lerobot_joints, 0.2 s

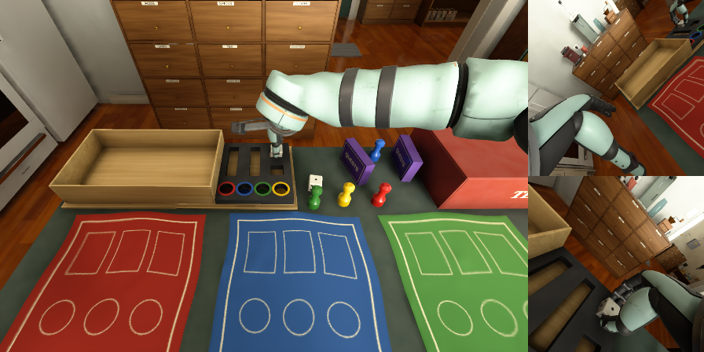R joints 120 39 -96 82 -133 76 -120, 676 -24 37, 0 0 -100, 100 -5 0, 23, tips 12 20 104, 17 54 105, 3 55 105. L joints -27 83 86 129 131 -107 63, 378 414 198, 0 0 -100, -100 0 0, 81, tips 13 10 103, 18 -89 104, 3 -90 105. Torso joints 93. Base. Head 0 28. Camera 267 2 400, 66 0 -75, 0 -100 0
{"right_j1.pos": 119.7, "right_j2.pos": 39.2, "right_j3.pos": -96.1, "right_j4.pos": 82.5, "right_j5.pos": -133.1, "right_j6.pos": 75.8, "right_j7.pos": -119.5, "right_grip.pos": 28, "right_thumb_x.pos": 12.2, "right_thumb_y.pos": 19.5, "right_thumb_z.pos": 104.2, "right_index_x.pos": 17.4, "right_index_y.pos": 54.1, "right_index_z.pos": 105.3, "right_middle_x.pos": 3.3, "right_middle_y.pos": 55.2, "right_middle_z.pos": 105.1, "left_j1.pos": -27.4, "left_j2.pos": 82.6, "left_j3.pos": 85.5, "left_j4.pos": 129.0, "left_j5.pos": 131.2, "left_j6.pos": -106.9, "left_j7.pos": 63.0, "left_grip.pos": 100, "left_thumb_x.pos": 12.7, "left_thumb_y.pos": 10.4, "left_thumb_z.pos": 103.3, "left_index_x.pos": 17.8, "left_index_y.pos": -89.0, "left_index_z.pos": 104.3, "left_middle_x.pos": 3.4, "left_middle_y.pos": -89.5, "left_middle_z.pos": 105.2, "t1.pos": 92.6, "forward.pos": 0.0, "left.pos": 0.0, "turn_left.pos": 0.0, "pan.pos": 0.1, "tilt.pos": 28.0}

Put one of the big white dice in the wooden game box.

{"right_j1.pos": 119.7, "right_j2.pos": 39.2, "right_j3.pos": -96.1, "right_j4.pos": 82.5, "right_j5.pos": -133.1, "right_j6.pos": 75.9, "right_j7.pos": -119.5, "right_grip.pos": 31, "right_thumb_x.pos": 12.4, "right_thumb_y.pos": 19.3, "right_thumb_z.pos": 104.2, "right_index_x.pos": 17.4, "right_index_y.pos": 56.1, "right_index_z.pos": 105.3, "right_middle_x.pos": 3.3, "right_middle_y.pos": 57.2, "right_middle_z.pos": 105.0, "left_j1.pos": -27.4, "left_j2.pos": 82.7, "left_j3.pos": 85.5, "left_j4.pos": 129.0, "left_j5.pos": 131.2, "left_j6.pos": -106.9, "left_j7.pos": 63.0, "left_grip.pos": 100, "left_thumb_x.pos": 12.7, "left_thumb_y.pos": 10.4, "left_thumb_z.pos": 103.3, "left_index_x.pos": 17.8, "left_index_y.pos": -89.0, "left_index_z.pos": 104.3, "left_middle_x.pos": 3.4, "left_middle_y.pos": -89.5, "left_middle_z.pos": 105.2, "t1.pos": 92.6, "forward.pos": -0.1, "left.pos": 0.0, "turn_left.pos": 0.0, "pan.pos": 0.1, "tilt.pos": 28.0}
